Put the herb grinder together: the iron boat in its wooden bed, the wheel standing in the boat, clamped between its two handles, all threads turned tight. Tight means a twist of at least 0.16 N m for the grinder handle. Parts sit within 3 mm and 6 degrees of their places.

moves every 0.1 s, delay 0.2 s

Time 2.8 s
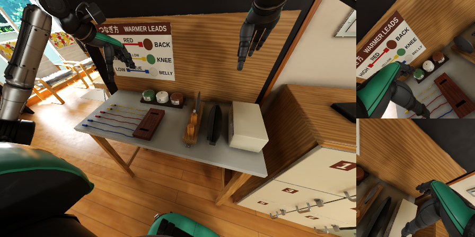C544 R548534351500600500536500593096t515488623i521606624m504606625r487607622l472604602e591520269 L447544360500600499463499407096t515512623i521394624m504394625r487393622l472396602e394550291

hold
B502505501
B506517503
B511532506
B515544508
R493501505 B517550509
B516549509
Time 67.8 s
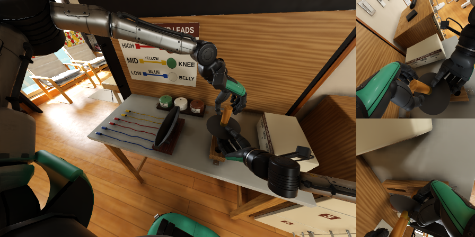C544 R544593323468498595509599505012t515527624i521553626m504553624r488549621l472550610e621539236 L541571329500600500401500486042t515482624i521425625m504425625r488425621l472422610e439498311

L499498501500468500500e544457451
L499499501500470500500e533476465
L500500501500467500500e525488477
L500500501500459500500e522496488
L501500500500453499500e518506503
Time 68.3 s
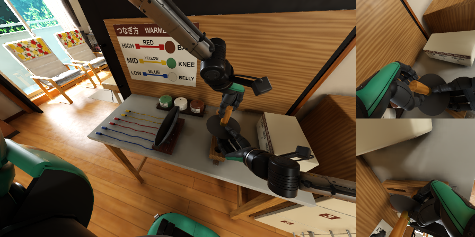C544 R544592323468498595509599505012t515527624i521553626m504553624r488549621l472550610e620539236 L541571329500600500431500428042t515482624i521425625m504425625r488425621l472422610e460472287

L502499500500446499500e518517518
L501501500499441499500e522529530
L501502500499439499500e526540536
L500502500499438500500t500499500i500502500m500502500r500502500l500501500e528550537
L499502500498438500500t500496500i500505500m500504500r500504500l500503500e531552530
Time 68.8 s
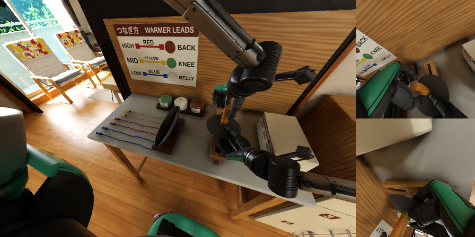C544 R544593323468498595509599505012t515527624i521553626m504553624r488549621l472550610e620539236 L541571329501600500507500400042t515482624i521425625m504425625r488425621l472422610e468478293

L499502499498438500500m500504500r500504500e533547518
L500501499499438500500t500496500i500505500m500504500r500504500l500504500e530552515
L500502499498439500500t500497500i500505500m500504500r500504500l500504500e524552512
L498503500498449500500t500497500i500505500m500504500r500504500l500504500e520535504
L498502500498462500500t500497500i500505500m500504500r500504500l500504500e515510494
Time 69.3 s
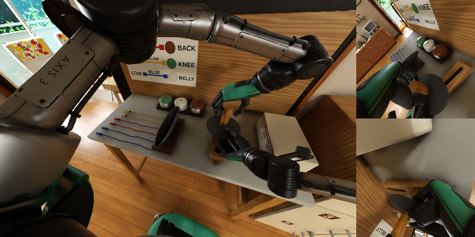C544 R544593324468498595509599505012t515527624i521553626m504553624r488549621l472550610e620539236 L542571329501600501595500468031t515477624i521432625m504430625r488430621l472427610e484507307

L499501499499478500500t500497500i500499500m500504500r500504500l500505500
Lt500497500m500504500r500504500l500505500
Lt500497500m500504500r500504500l500506500
Lt500496500m500504500r500504500l500506500
Lt500499500i500501500m501500500l500502500
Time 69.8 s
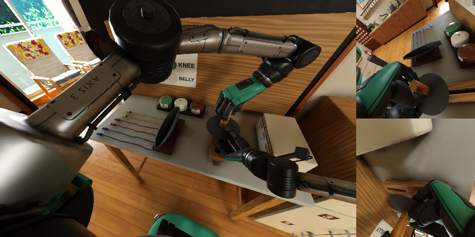C544 R544593324468498595509599505012t515527624i521553626m504553624r488549621l472550610e620539236 L542572329500600500600500504024t515473624i521432625m504436625r488437621l472435610e489511306

L500500500500507500500t500495499i500504499m501500499
L500501500500517500500e493500505
L500501500500535500500t500494498i500504499m500503499r500501500l500501500e485497509
L500501501500551501500t500494499e477483506
L500499501501561501500t500493498i500505499
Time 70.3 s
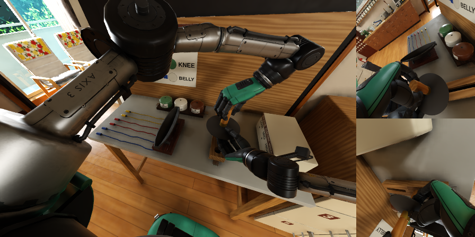C544 R544593323468498595509599505012t515526624i521553625m504553624r488549621l472550610e620539236 L541572329500600500598500480022t516472624i521433625m504436625r488440621l472437610e486509307

L500499500501564501500t500492498m500504499
L500499500500564501500t500490498
L499499501500563501500t500489498i499505499
L499499501500563501500
L499500500500563500500e441504510
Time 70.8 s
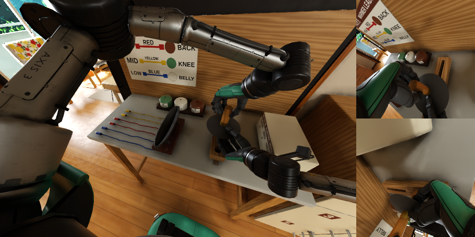C544 R544592323468498595509599505012t515527624i521553626m504553624r488549621l472550610e620538236 L541572329500600500537500407021t515472624i521434625m504437625r488440621l472438610e471501310

L499500501500563500500
L499500501500562500500e446515505
L499500502500557500500
L500500502500551500500
L500501502500548500500
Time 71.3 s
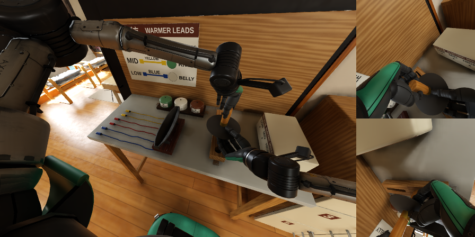C544 R544593323468498595509599505012t515527624i521553626m504553624r488549621l472550610e621539236 L541572329499600500427499431021t516471624i521434625m504437625r488440621l472438610e439506315

L500501502500546500500
L500501502499545500500e497534508
L501502502499546501500e508549511
L501502502498551501500e522552511
L500503502498556502500
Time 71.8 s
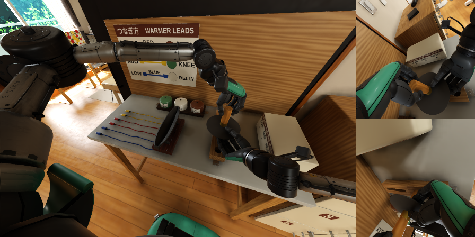C544 R544593324468498595509599505012t515527624i521553626m504553624r488549621l472550610e620539236 L541571329500600502400499507021t516471624i521434625m504437625r488440621l472438610e435522318

L501503501498561502500t497491497
L501503499499563502500i500508498
L501502497498564502500e565498496
Rt501526492i498486495m501497499 L500501497499564502500
L500500498499565502500e568489483
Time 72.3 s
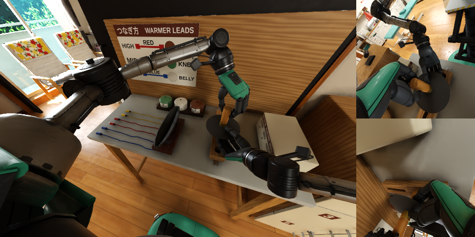C544 R544593323468498595509599505012t514526624i521553625m504553624r488549622l472550610e620539236 L541572330501600501456499590018t514469623i520432625m504440624r488440621l472438610e458532320

L500500499500561502500t502493499i501510498m500501500r500501500l500501500e559479478
Rt503526491i501489495m500499499 L500499499500549502500e545467477
L500498500500534501500i500509498e531468480
L499498501500518501500t501493498i500508498
Rt503526491i499487494m500498499 L499499501t502491498
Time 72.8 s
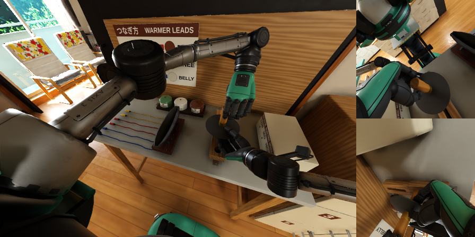C544 R544592324468498595509599505012t514526624i521553626m505553624r488549622l472550610e620538236 L542572329500600500545500589018t514470624i521433626m504441624r488441621l472439610e484521311

Li500509498
hold
Rt504533487i499484493m500496498 Lt501494499i500506499
Rt506543480i499479490m500493497r501495498 Lt500499500i500501500
Rt506543479 L499498501500499499500t500501500i500499500m500499500r500499500l500499500
Rt506545479i502478491m500492497l501499500 L499494501t500501500i500499500m500498500r500498500l500498500e500493500
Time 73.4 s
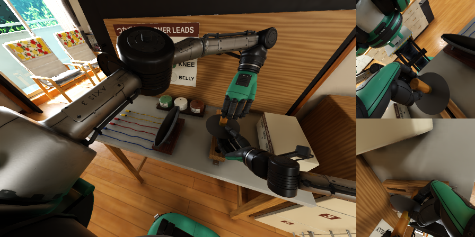C544 R544592324468498595509599505011t514527624i516553625m505553624r488549622l472550610e620538236 L542572329500600500550501587018t514470624i521433626m504441624r488441621l472439610e486520310

Ri499476489 L498487501500498500500t501502500i500498500m500498500r500497500l500497500e499487497
Ri498475487 L496477502500495500500t501502500i500497500m500498500r500497500l500497500e495482497
L489473504500486500500t501506500i500494500m500492500r500490500l500491500
L475477510500471499500t501511499i500491499m500487499r500486500l501488500
R499499501 L464485515499457499500t501508499i500495499m500488500l500489500
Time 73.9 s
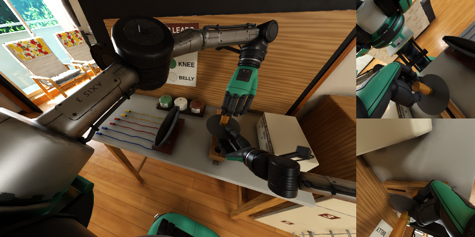C544 R544593323468498595509599505010t516527624i520552626m504552625r488548622l473549610e620538236 L540565330500600500545500589027t514474625i521429626m504435625r488438621l472436610e483513310

R499495501 L457489518499451499500t500504500m500494501r500493500l500492499
R499489501 L457490517499449499500e417499512
R500483501m501491495 L458488515499449499500l500498500e417503504
R499478501 L458488515499449499500e420502494
R499474500502501500500t503540480i498470486m501488494r501492496 L458489515499450501500e429496485
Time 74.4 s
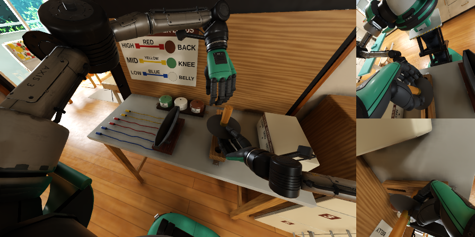C545 R544592323468499595509600504010t516529624i521555627m504553625r488549622l473549610e621537235 L524558336500600500480499598045t515483624i521423625m504423625r488424621l472422609e454509316

R497472498501503500500 L458494515497451503500e439497481
R494471498499509500500 L460501515493452507500e452499481
R490470499498515501500 L462507516489452510500
R486473500495521501500i498469484 L463512517486453512500
R483476500493524502500 L463515517485455513500
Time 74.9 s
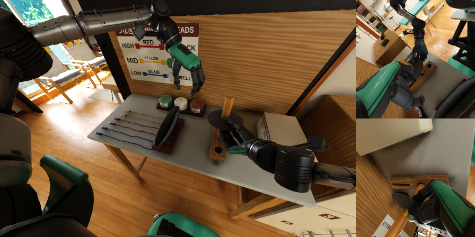C544 R543580323476501597510600501010t517531624i521557627m504555626r487549622l473549610e619530240 L501555345494599492408497540044t515483625i521423625m504424626r488423621l472421609e417509308

R480480500492525502500 L462516517484455514500
R479483501491525502500t501539480i498469485 L462516516484455515500e483513493
R477485502490525503500 L461516516484455515500e484511492
R475485503490525504500 L461517516484455514500e486511493
R474486504490525505500 L461516515485455514500e488509494
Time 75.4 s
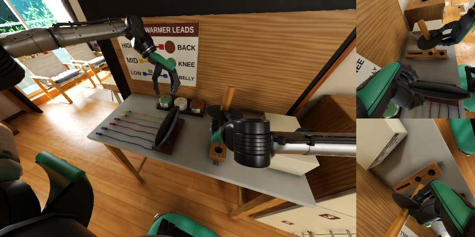C544 R536571323517517597505598482010t517531624i521557627m504555626r487549622l473549610e600525263 L482563352490590457410474466044t515483625i521423625m504424626r488423621l472421609e407514303

R474487504491524506500 L463516514485458514500
R474488505492524507500e457488520 L467513512487463512500
R474489505492524508500t500539480m501487493e458480515 L474511509490470510500e495508497
R474489506493524508500e461481511 L482507505493479507500
R474491506493524509500e463485508 L489504502496488504500
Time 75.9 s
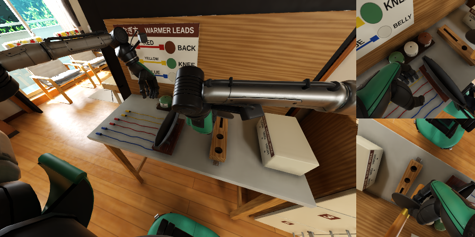C544 R525567324552538577483592466010t517531624i521557627m505555626r487549622l473549610e577521275 L465571358511575435461443427044t515483625i521423625m504424626r488423621l472421609e403518301

R475493507494524509500e465490506 L495500501498495502500
R477494508495523510500e469497505 L499499500
R479495508496523510500e473499503
R481496508497523511500e476494501
R482498507498524511500e479497501
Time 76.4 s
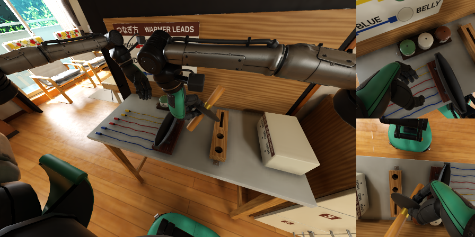C544 R513564327570556543454583468010t517531624i521556627m507555626r487549622l473549610e560518278 L461572360518572433476437426044t515483625i521423625m504424626r488423621l472421609e403518301

R484499508499524512500e486504501
R487501507500523511500e491506501
R490501507501523511500
R492502506502523511500t499539480m498486492r502492496
R494503505502522511500
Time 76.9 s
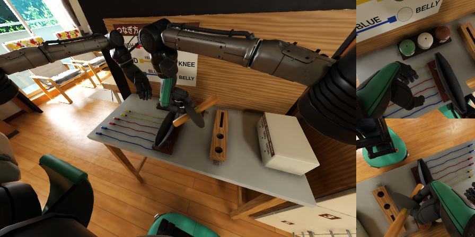C544 R506566330569571514430570487010t517531624i521556627m507555626r487549622l473549610e554519279 L461572360517572433475437426044t515483625i521423625m504424626r488423621l472421609e403518301

R497502504503519509500
R499501502503515507500
R500499501502511505500
R499498500501506503500
R499497500501503501500
